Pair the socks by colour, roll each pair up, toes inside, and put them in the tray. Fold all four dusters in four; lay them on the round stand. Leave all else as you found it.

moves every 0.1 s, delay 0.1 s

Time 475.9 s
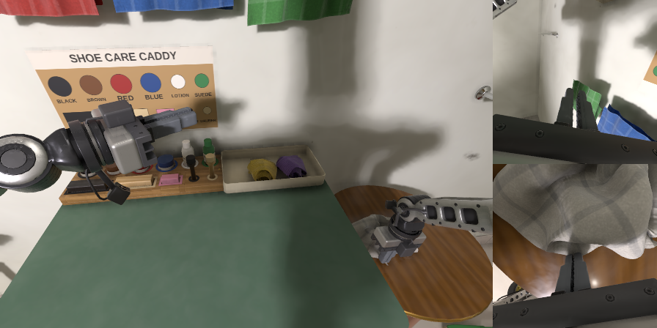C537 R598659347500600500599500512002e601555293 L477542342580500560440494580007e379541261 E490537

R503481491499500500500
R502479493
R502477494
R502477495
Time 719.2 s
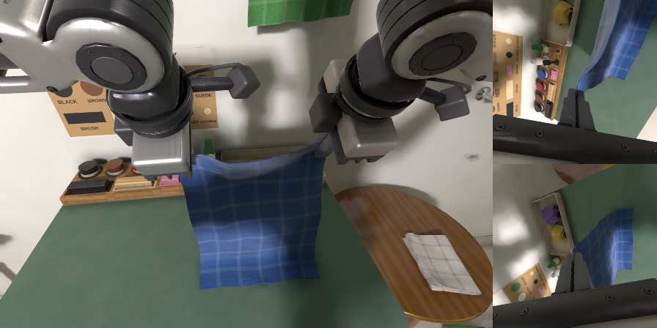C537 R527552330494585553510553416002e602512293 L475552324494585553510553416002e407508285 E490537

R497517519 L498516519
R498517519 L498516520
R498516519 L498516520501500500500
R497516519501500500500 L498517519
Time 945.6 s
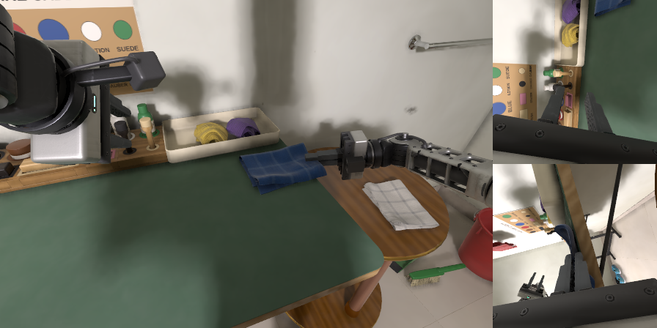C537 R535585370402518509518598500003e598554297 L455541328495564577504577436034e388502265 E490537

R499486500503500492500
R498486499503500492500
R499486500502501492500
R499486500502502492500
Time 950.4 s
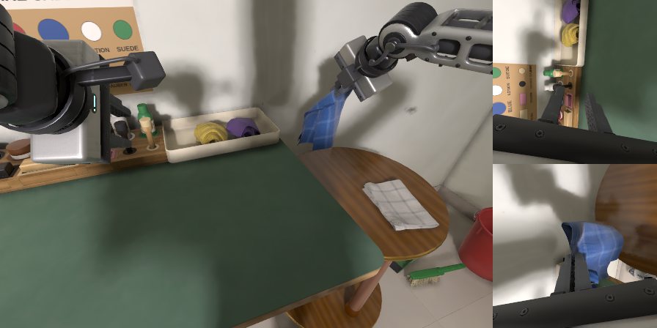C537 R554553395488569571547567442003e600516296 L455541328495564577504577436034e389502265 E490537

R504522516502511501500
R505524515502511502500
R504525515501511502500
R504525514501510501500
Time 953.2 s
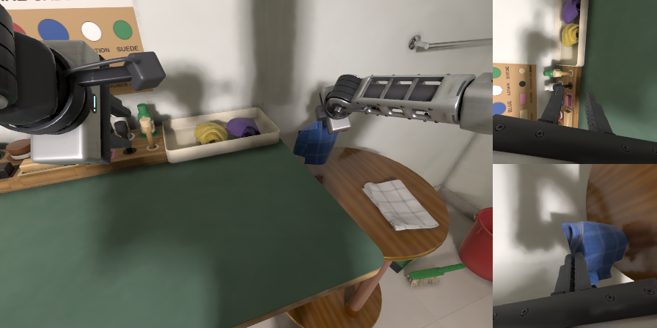C537 R558579411514565575519572434003e584527309 L455541328495564577504577436034e388502265 E490537

hold
hold
R499501503
R498502506
R497503509501500500500
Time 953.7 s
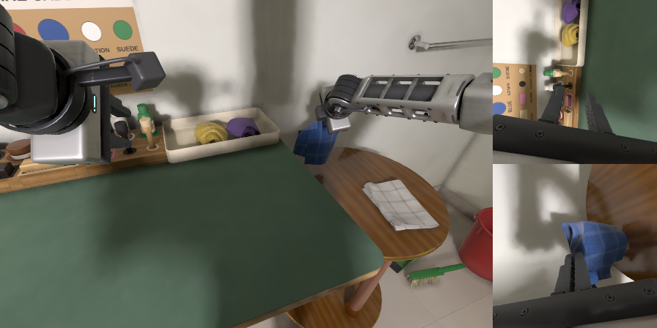C537 R558579412514565575519572434003e584527309 L455541328495564577504577436034e388502265 E490537

R497504511
R497505512501499500500
R495505513501499501500
R496504513501499501500
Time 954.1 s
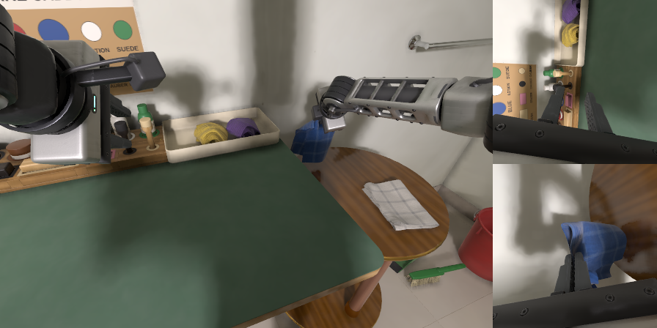C537 R557582417513564576519573435003e578530312 L455541328495564577504577436034e388502265 E490537

R496504514
R496505513501499500500
R496504512502499500500
R497503510
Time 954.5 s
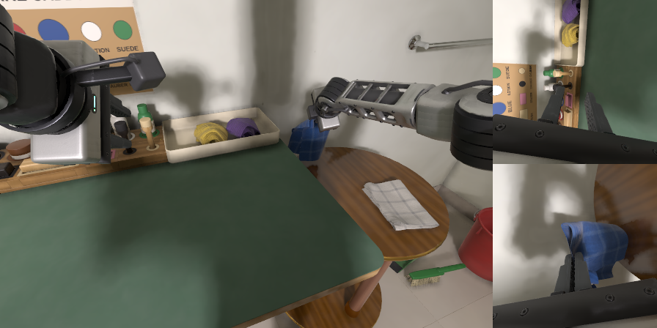C537 R555583422512563576520574436003e572533314 L455541328495564577504577436034e388502265 E490537

R498502507
hold
R500500501
hold
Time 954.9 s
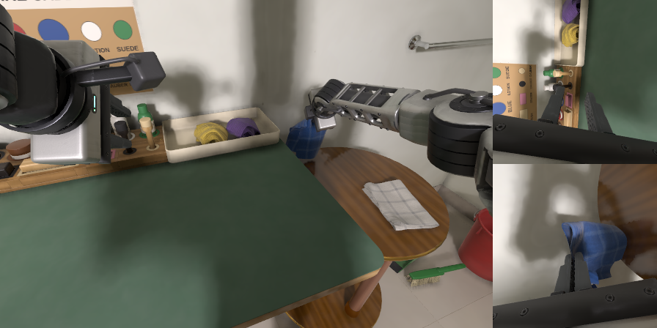C537 R554584425512562577520575437003e567536315 L455541328495564577504577436034e389502265 E490537

hold
hold
hold
hold
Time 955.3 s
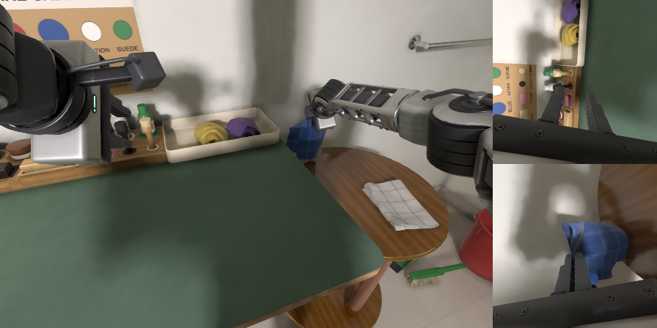C537 R554584425512562577520575437003e567536315 L455541328495564577504577436034e388502265 E490537

hold
R501503498499500500500
R501507497498499500500
R502511494497499499500
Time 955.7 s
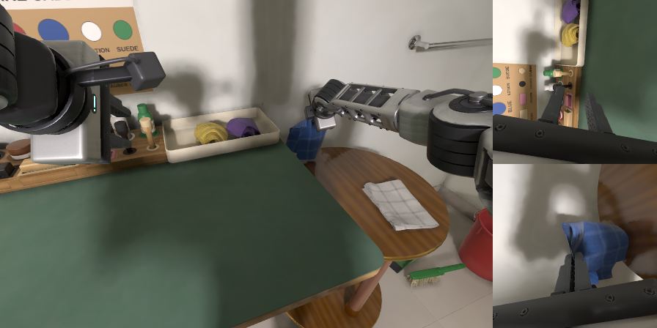C537 R554585425512563577520575436003e568536315 L455541328495564577504577436034e388502265 E490537

R503513492497499499500
R504514489496499499500
R506513487496498499500
R506511486496498498500
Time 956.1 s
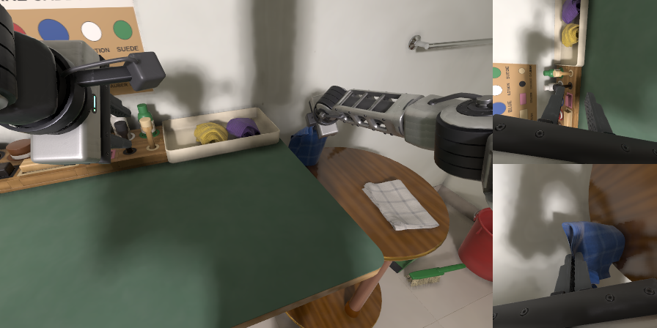C537 R556590422511566574522571433003e570537314 L455541328495564577504577436034e388502265 E490537

R507509485496499498500
R506508484496499499500
R506508484497498499500
R506509485498498499500e516495493
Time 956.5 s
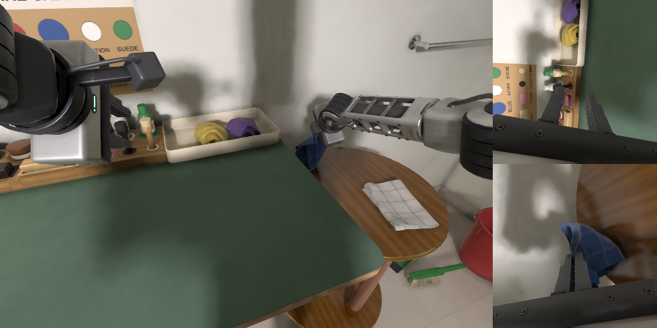C537 R558595414511570570526566430003e580535311 L455541328495564577504577436034e388502265 E490537

R506510486e513496495
R506510486499499500500
R506510486498498500500
R506511486
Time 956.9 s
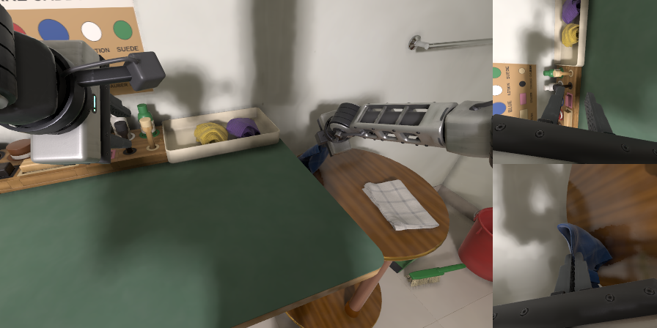C537 R561598409510571570528565430003e584534309 L455541328495564577504577436034e388502265 E490537

R505512486499499499500
R505513487
R505513488499499500500
R505513488
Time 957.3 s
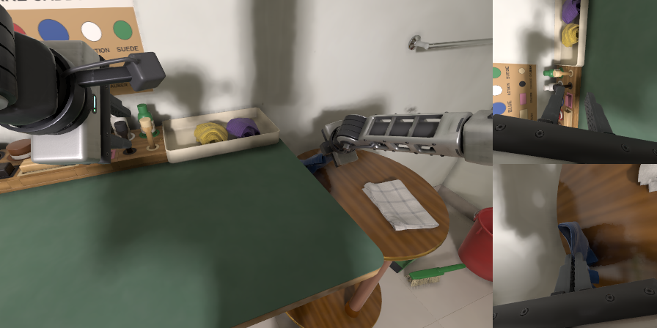C537 R563603403509572569530564429003e589535307 L455541328495564577504577436034e388502265 E490537

R504513489
R505513489
R504514489
R504514490
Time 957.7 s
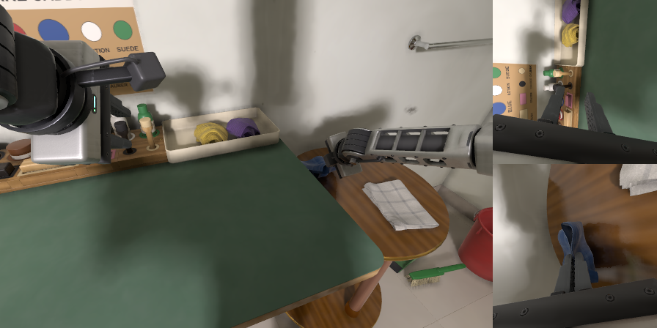C537 R565610397509572569531564429003e594538304 L455541328495564577504577436034e388502265 E490537

R504515491e503505498
R504516492501500500500e502504498
R503516493e502508498
R503516493e503508496
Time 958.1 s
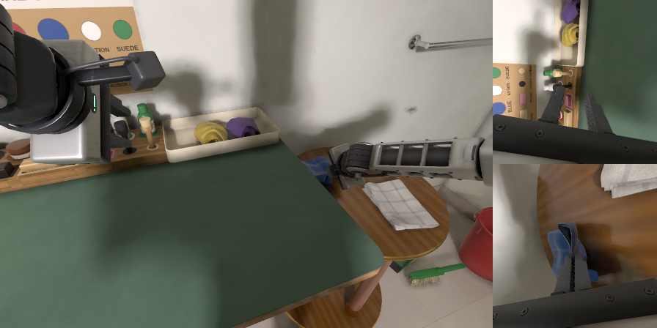C537 R567616394508572569531564430003e595540303 L455541328495564577504577436034e388502265 E490537

R503515494e503511496
R502511496501500501500e503511496
R501509497e502509497
R500504498e501505499
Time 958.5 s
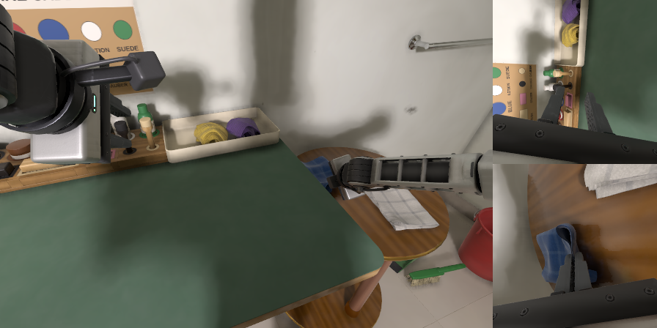C537 R568622391508571570530565430003e596544301 L455541328495564577504577436034e388502265 E490537

hold
R500500500
hold
hold
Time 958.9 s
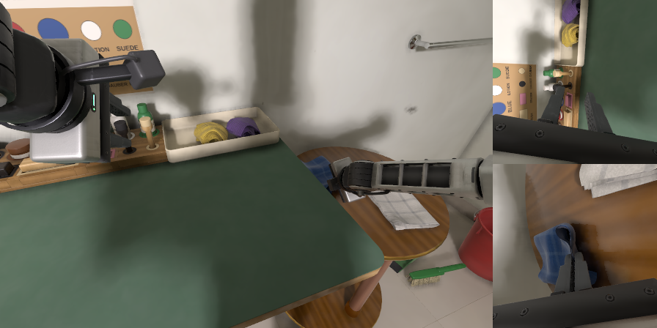C537 R568623391508571570530565431003e596545301 L455540328495564577504577436034e388502265 E490537

hold
R500499500500500500517
R500498500
R500497500
R500498500
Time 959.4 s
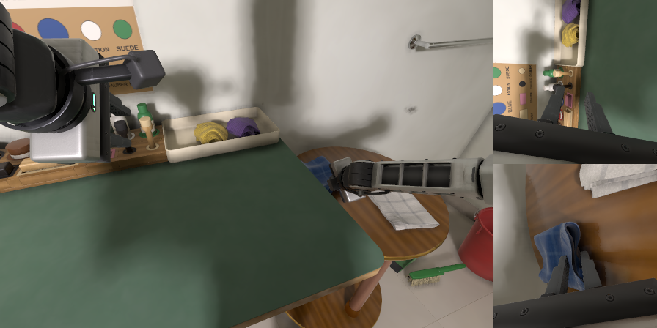C537 R568622391508571570530565431020e596545301 L455540328495564577504577436034e388502265 E490537

hold
hold
R501498496
R502496491
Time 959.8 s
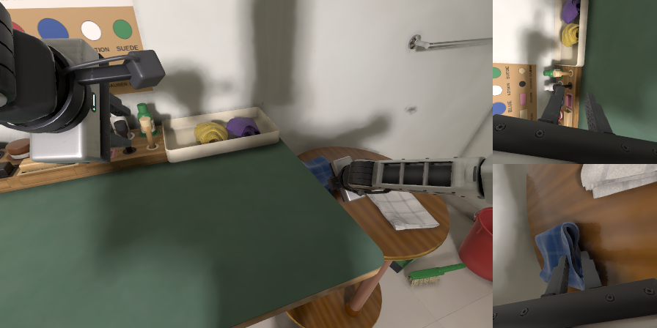C537 R568622391508571570530565431020e596545301 L455540328495564577504577436034e388502265 E490537

R503492486
R503489483
R504485484
R504482486
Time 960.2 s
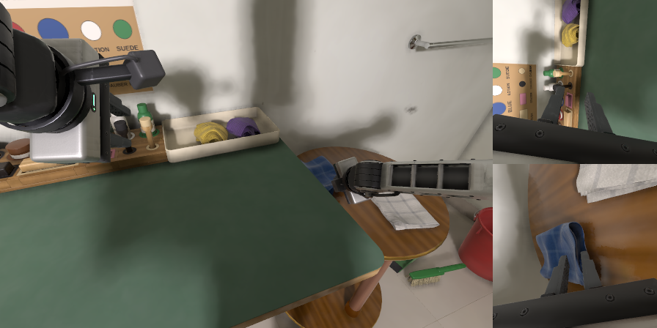C537 R569618385508571570530565431020e602543297 L455540328495564577504577436034e388502265 E490537

R503479491499499499500
R503477495499498499500e508484494
R503475498499497499500e507485494
R502476498498497499500
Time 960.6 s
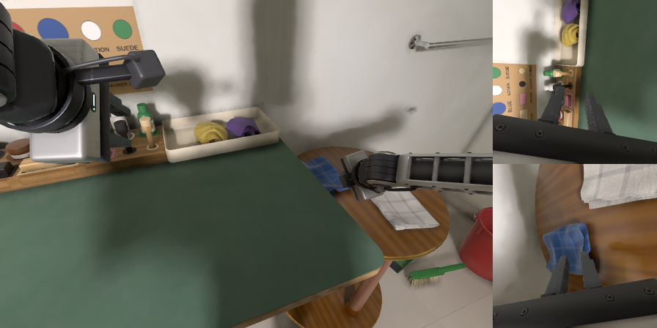C537 R570609381507571570532565431020e607537292 L455540328495564577504577436034e388502265 E490537

R502476499498497499500
R501476499499497499500
R501475500499497499500
R500476500499496499500
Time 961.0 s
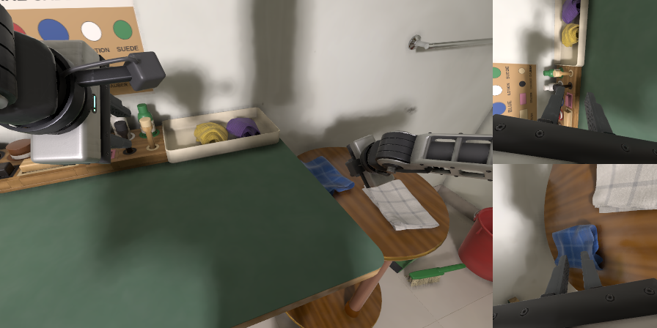C537 R571599380505573568536563431020e610534289 L455541328495564577504577436034e388502265 E490537

R499476500498496499500
R497476500498497499500
R496475500498497499500e500488499
R495476500498496499500
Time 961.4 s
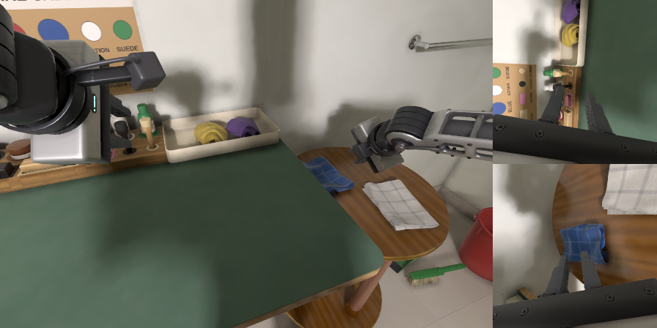C537 R571588380503574567541560431020e611530287 L455541328495564577504577436034e388502265 E490537

R494477500498496498500
R494480500498497498500
R495483501499498499500
R496488501499498500500
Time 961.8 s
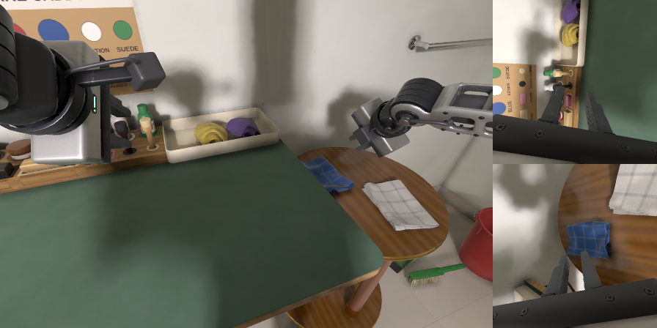C537 R568578380501576565546557432020e611526287 L455541328495564577504577436034e388502265 E490537

R498494500
hold
R500500500
hold
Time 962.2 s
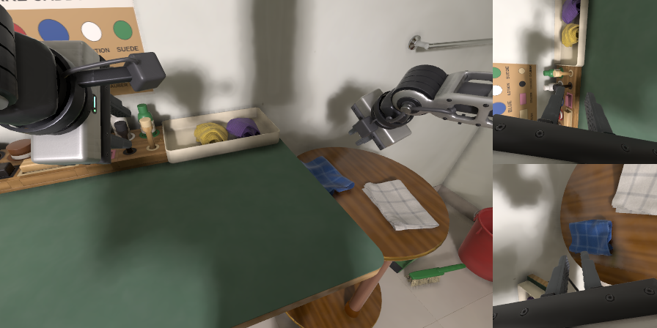C537 R567575380500577564547557432020e611525288 L455541328495564577504577436034e388502265 E490537

hold
R500497500e499495500 L500496500e500497500
R500490500e499488500 L500490500e500490500
R500482500e500482500 L500483500e500483500
R500477500e500479500 L500477500e500479499
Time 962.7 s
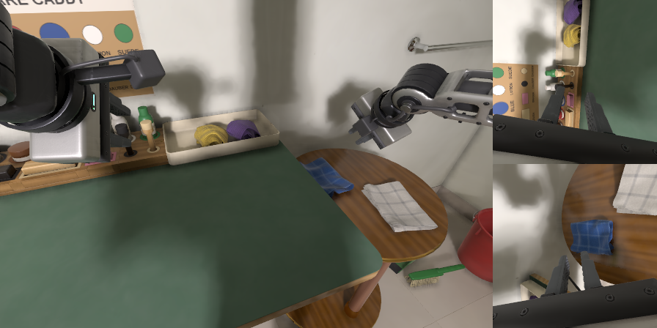C537 R567575380500577564547557432020e610524288 L455540328495564577504577436034e389502265 E490537

R500475500e500479500 L500474500e500478499
R500477500e500479500 L500477500e500479499
R501480500e500481500 L500480500e500480500
R500481500e500481500 L500481500e500480500
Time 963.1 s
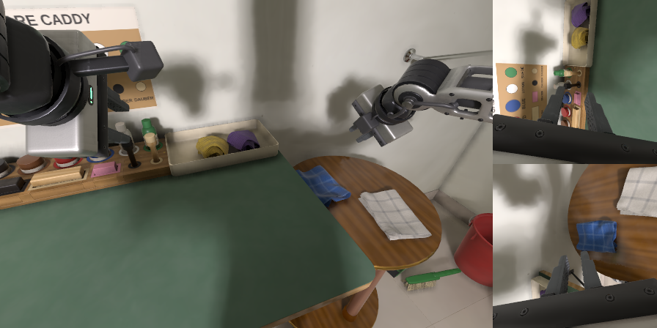C537 R567573380500577564547557432020e610524288 L455539328495564577504577436034e389502265 E490537

R501481500e500480500 L500480500e500480500
R500481500e500480500 L500481500e500481500
R500481500e500481500 L500481500e500481500
R500482500e500481501 L500482500e500481500
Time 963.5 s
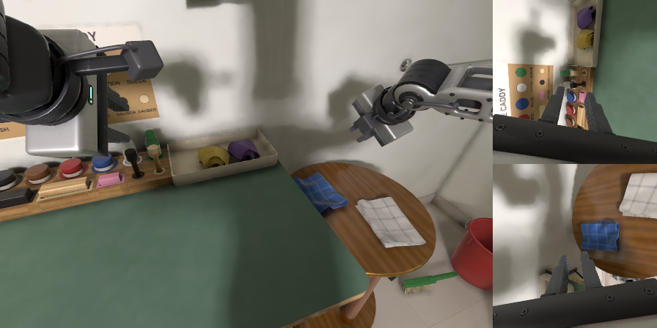C537 R567573380500577564547557432020e610524287 L455538328495564577504577436034e389502265 E490537

R500482500e500481501 L500482500e500481500
R500482500e500481500 L500482500e500481500
R500483500e500482501 L500483500e500482501
R500488500e500483501 L500488500e499484502
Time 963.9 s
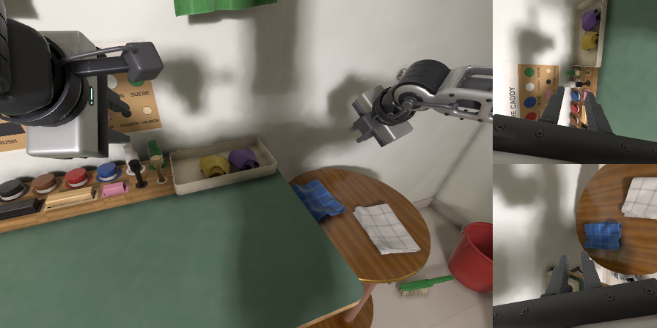C537 R567573380500577564547557432020e610525287 L455539329495564577504577436034e389503265 E490537

R500495500 L500495500
R500499500
hold
hold
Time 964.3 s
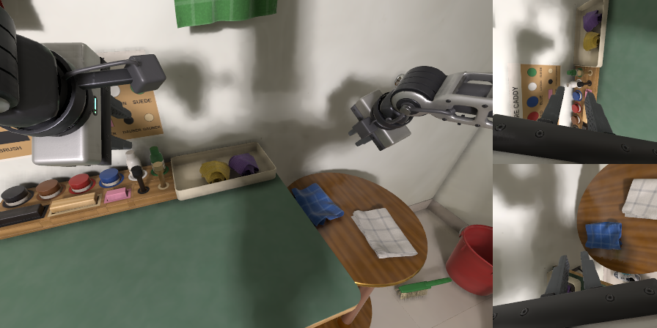C537 R567576380500577564547557432020e610525288 L455541328495564577504577436034e388503265 E490537

hold
E500498
E501481
E503453
E506425
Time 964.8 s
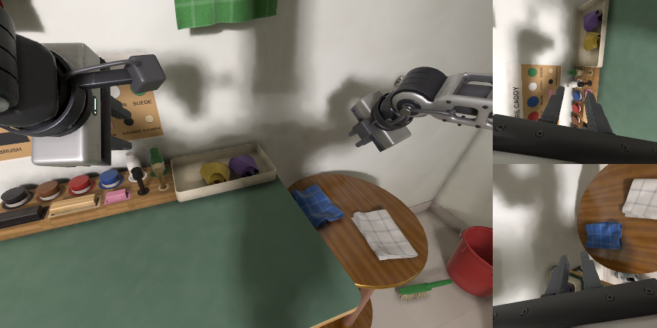C534 R568576380500577564547557432020e611526287 L455541328495564577504577436034e389503265 E490535

E507412
E506422
E504449
hold
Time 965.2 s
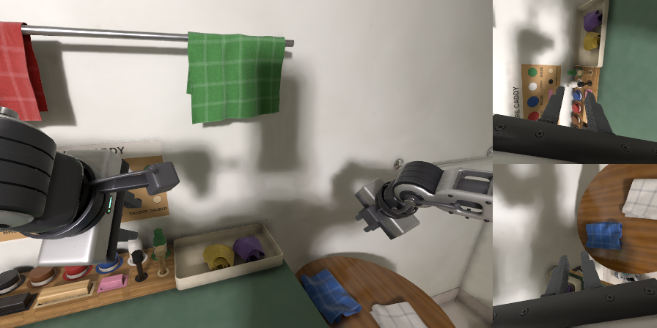C517 R572583376502577564545557431020e612532282 L457548328497564577502577436034e389510266 E492517

hold
hold
hold
hold
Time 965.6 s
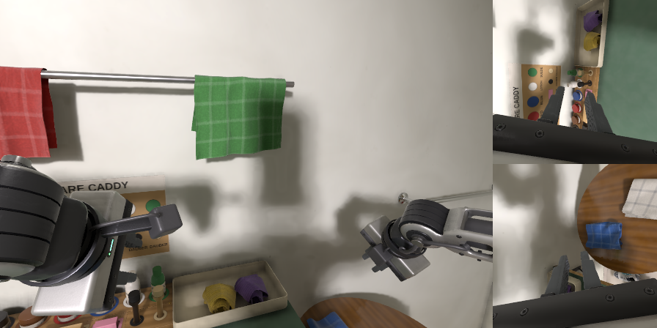C512 R573584376502577564544557430020e612534281 L458550328498564577502577436034e390512267 E492512

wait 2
R497500500500499500500
R489501499500496502500
R479502499500491505500
R470501498501487508500e499499501
R461499496502485511500e499499501
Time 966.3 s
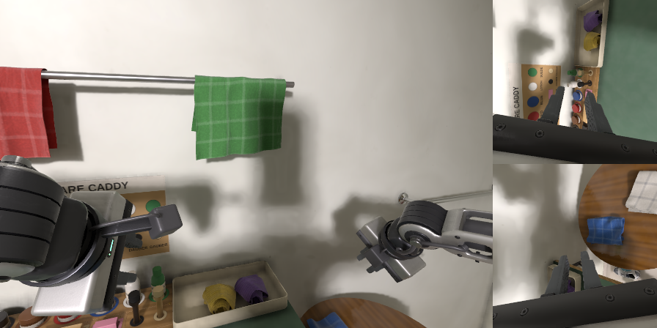C512 R568585375495577564547558434020e612535282 L458550328498564577502577436034e390512267 E492512

R453495494504482513500e498501503
R448491493506481515500e498501503
R446485492508481518500e498502503
R446478492510482520500e498503503
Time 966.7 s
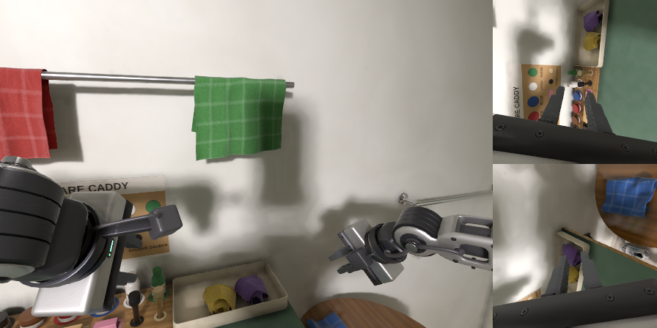C512 R548583373465569563550571450020e612535282 L458550328498564577502577436034e390512267 E492512

R450469493513484521500e498501502
R457464495516489522500e498501502
R467460498517494522500e499504501
R478459502517499522500e498503502
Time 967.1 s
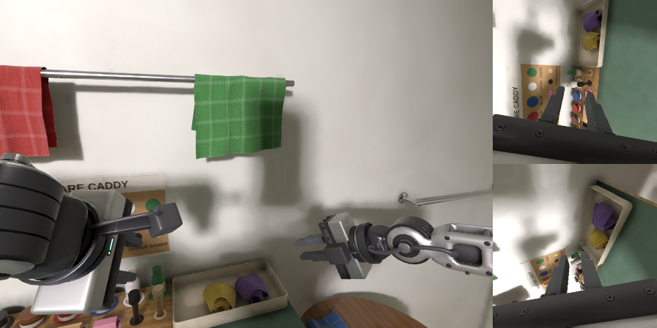C512 R525568371431536563530593479020e611535284 L458549328498564577502577436034e390511267 E492512

R489460506517505520500e498503503
R499464509516510517500e498503503
R509470512514514514500
R516478513511516512500
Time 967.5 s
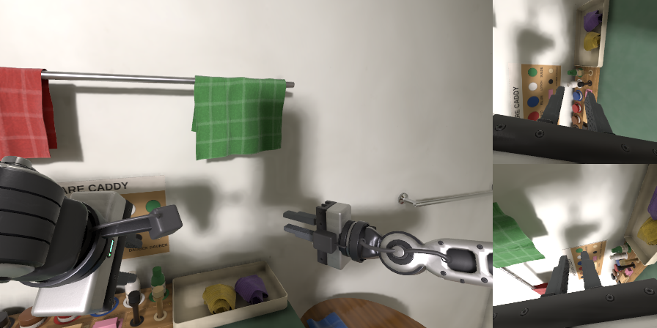C512 R522553374433500574503600502020e610536285 L458550328498564577502577436034e390512267 E492512

R521485513509518509500e497503503
R524490512506519506500e498503502
R525496510503518504500e500504501
R522498507502515502500e498501502
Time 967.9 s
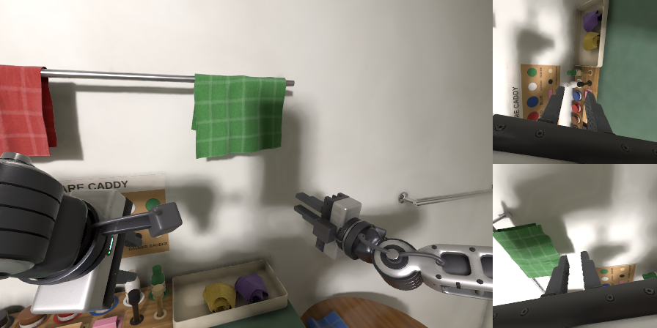C512 R531546379456484588493599514020e609536286 L458549328498564577502577436034e390511267 E492512

R519503505501512501500
R513502504500509500500
R508500502500506500500
hold
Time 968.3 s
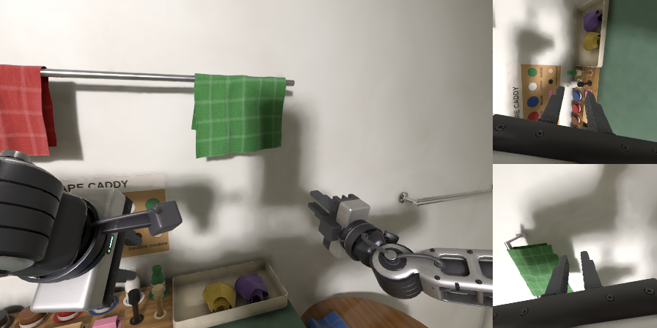C512 R538546381470483594495598516020e609536286 L458549328498564577502577436034e390511267 E492512

hold
hold
R498500501501500500514 L501501503503500500500
R497499503503500501500 L503501507507501500500
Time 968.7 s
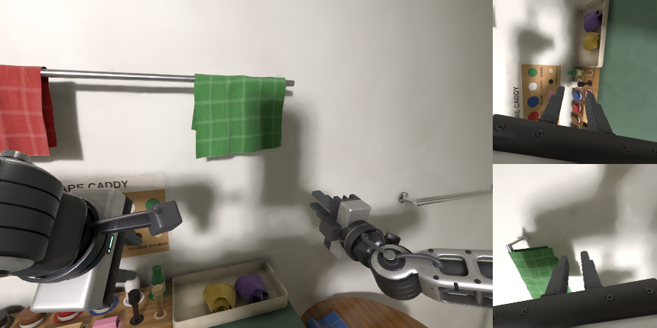C512 R539546381472482594495598517020e609536286 L458549328498564577502577436034e390511267 E492512

R496499505505500501500 L505502512510501499500
R495498506506500502500 L507502515513501499500
R494498507506500502500 L508502517515501499500
R494497507507500502500 L507501519516502499500
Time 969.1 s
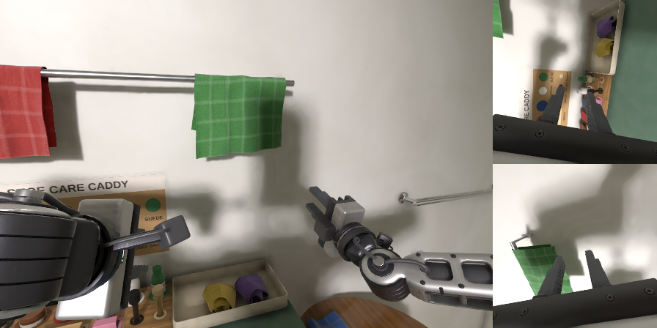C512 R536545384473474593493596525034e605538290 L461550335500547588502588453034e391515271 E492512

R494497507507500502500 L506500519517502499500e505509511
R493497507507500502500 L507499519517501499500e506510513
R494497507507500502500 L508498519517501499500e507513514
R494498507507500502500 L506499520516502500500
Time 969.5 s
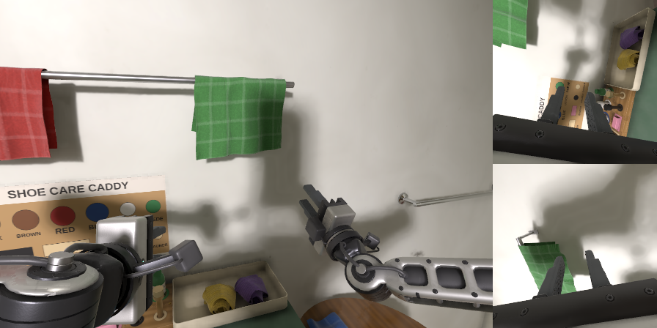C512 R534545386473464590490593534034e602541293 L464551342502527596503596473034e393519275 E492512

R494496506507500503500 L506498520516502500500
R493496506506500502500 L506497520517501499500
R494496507507500502500 L507496520517501499500
R494497507507500502500 L507497520516502499500
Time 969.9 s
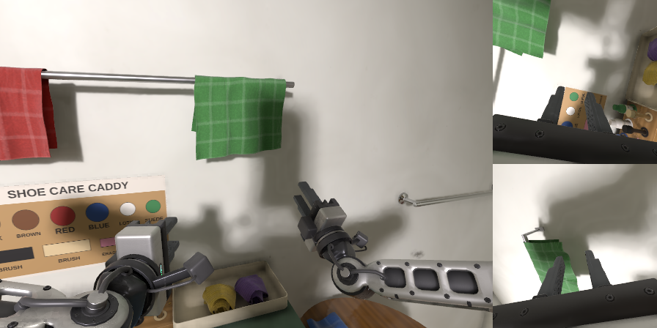C512 R531543389474455585487589544034e597543297 L466550351504503600504600497034e396526280 E492512

R494497506507500502500 L506496520516502499500
R494495506507500502500 L506496520517502499500e512513511
R494496506507500502500 L506495520517502499500
R494495506507500503500 L506495520516501500500
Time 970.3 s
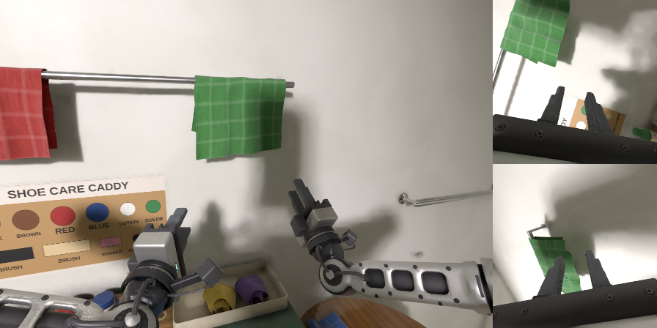C512 R529542392476445580484583553034e591546301 L469548360507478597505597522034e401533285 E492512

R493495506506500502500 L505494521516501500500
R494494506507500502500 L505494521516502499500
R494494506507500502500 L505494522516502499500
R494494506507500502500 L505494522516501499500e523512512
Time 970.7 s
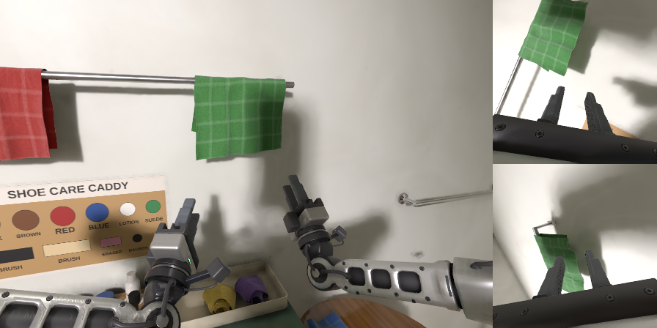C512 R526540395478436573482577561034e585549305 L472546369508455589507589544034e408540290 E492512

R494493506507500502500 L505493522516501499500
R494493506506500502500 L504492523516501499500
R494493506506500502500 L503493523516501499500
R495493505506500502500 L503494521514501500500
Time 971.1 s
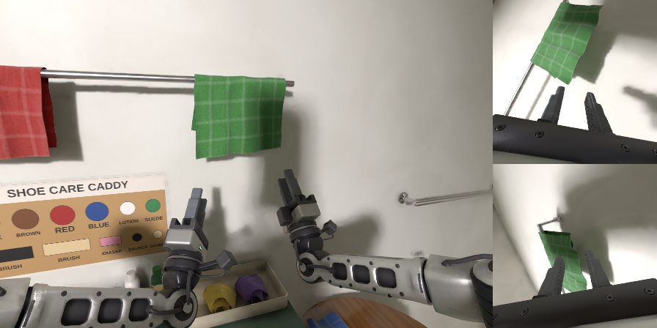C512 R523536398480427566479569570034e576551308 L474542380509432573510573567034e422547295 E492512

R496495504505500502500 L502495516511501500500
R497496502504500501500 L501495511508501500500
R498498501 L501497506504500500500
hold
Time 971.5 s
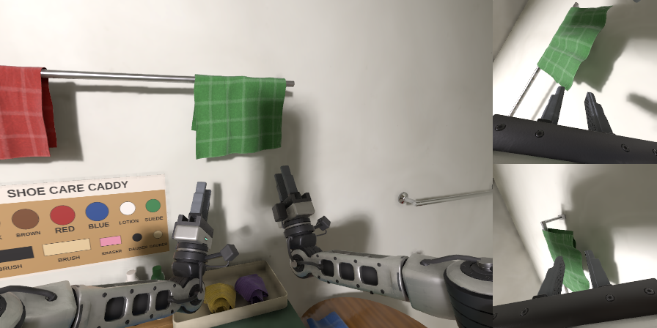C512 R522534399481423561478564574034e571552309 L475540385510424564511564576034e431551297 E492512

hold
L499500500
hold
hold
R500498501 L499497501
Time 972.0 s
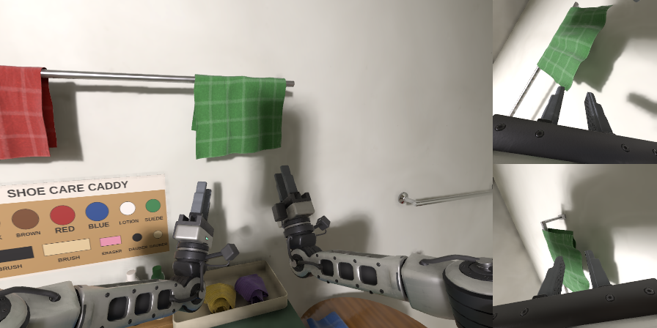C512 R522534399481423561478564573034e571552309 L475540385510424564511565576034e432552297 E492512

R501495501500500501500 L499494502501500499500
R501492502501500501500 L499491503
R501491503 L499489504501500500500
R500489504501500500500 L498487505501500500500
